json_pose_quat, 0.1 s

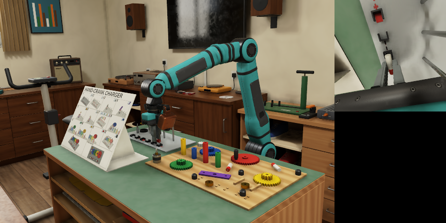R 740 -45 37, 0 3 -100, -100 -6 0, 13. Camera 1467 1043 446, -58 -79 -22, -80 60 -4
{"arm": {"position": [0.740, -0.045, 0.037], "rotation": [0.009, -0.727, 0.686, 0.009], "gripper": 0.013}}

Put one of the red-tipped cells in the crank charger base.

{"arm": {"position": [0.740, -0.045, 0.031], "rotation": [0.011, -0.729, 0.685, 0.007], "gripper": 0.000}}
